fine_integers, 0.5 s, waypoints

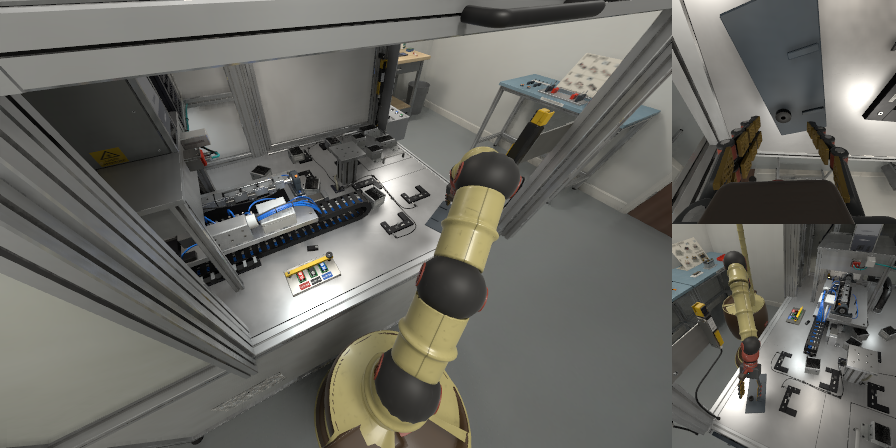R 472 -690 55, 7 -44 -89, 99 16 0, 74. Base. Camera 47 149 803, 59 -29 -76, -44 -90 0
47156,-68951,5458,17848,21007,-4286,7415,0,0,0

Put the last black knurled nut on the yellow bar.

47133,-69211,3796,17819,21007,-4402,3673,-6,-1,-1
